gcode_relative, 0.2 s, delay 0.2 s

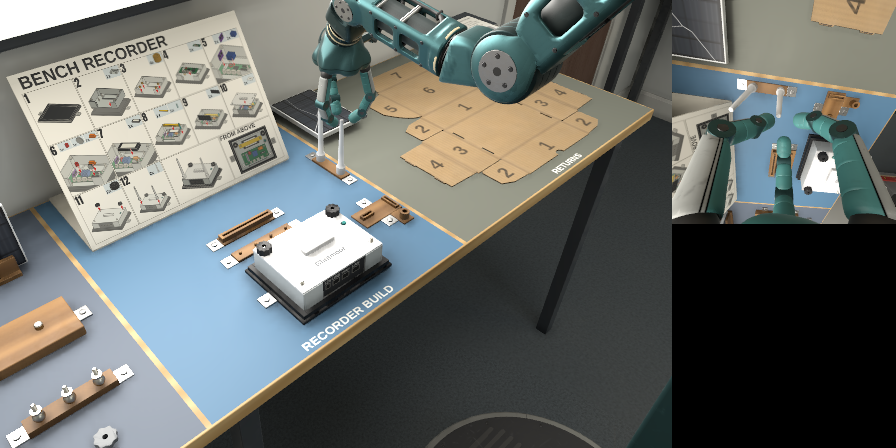R 587 6 945, -1 0 -100, -93 36 0, 27, tips 0 -22 152, 19 11 153, -19 11 153. Base. Camera -103 643 1486, 56 -51 -65, -67 -74 1

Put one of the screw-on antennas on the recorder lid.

G91 G1 X0.3 Y-0.5 Z0.0 A0.0 B0.0 C0.0 S26.4
